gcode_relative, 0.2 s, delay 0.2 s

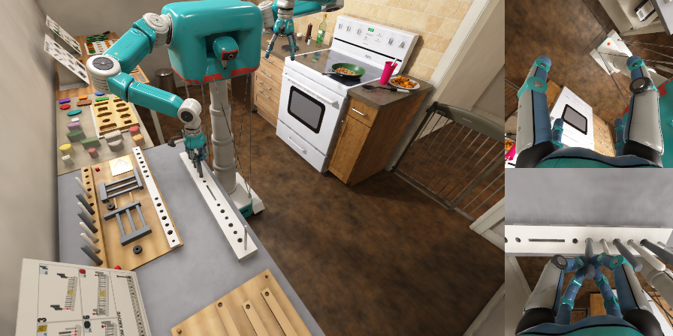R 429 -313 137, 0 0 -100, -70 72 0, 10, tips 0 -12 122, 12 0 121, 0 12 122, -12 0 122. L 330 151 445, 0 0 -100, 0 -100 0, 126, tips 0 73 123, 73 0 123, 0 -73 123, -73 0 123. Base. Camera 1138 -526 764, -60 41 -69, 54 84 3

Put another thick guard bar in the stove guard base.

T1 G91 G1 X-0.6 Y-0.4 Z-1.3 A0.0 B0.0 C0.0 S0.0
